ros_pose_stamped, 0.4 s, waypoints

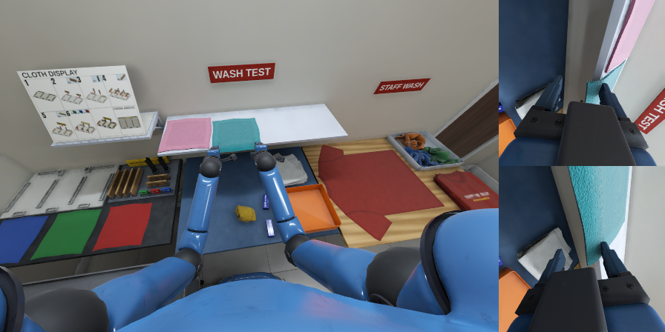R 680 -114 1142, 82 0 -57, 57 -1 82, 70. L 673 95 1141, 82 -1 -57, 57 -1 82, 72. Base. Head -6 52. Camera 104 -8 1761, 61 -7 -79, -11 -99 0
right_pose: {position: {x: 0.6797, y: -0.1137, z: 1.1416}, orientation: {x: 0.628, y: 0.623, z: 0.329, w: 0.330}}
right_gripper: {position: 0.0695}
left_pose: {position: {x: 0.6729, y: 0.0953, z: 1.1406}, orientation: {x: 0.629, y: 0.623, z: 0.328, w: 0.330}}
left_gripper: {position: 0.0720}
base: {forward: 0.0000, left: 0.0000, turn_left: 0.000}
head: {pan: -0.106, tilt: 0.906}

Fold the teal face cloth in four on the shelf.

right_pose: {position: {x: 0.6822, y: -0.1135, z: 1.1417}, orientation: {x: 0.614, y: 0.604, z: 0.358, w: 0.362}}
right_gripper: {position: 0.0665}
left_pose: {position: {x: 0.6763, y: 0.0955, z: 1.1416}, orientation: {x: 0.616, y: 0.603, z: 0.355, w: 0.361}}
left_gripper: {position: 0.0620}
base: {forward: 0.0000, left: 0.0002, turn_left: 0.000}
head: {pan: -0.105, tilt: 0.908}
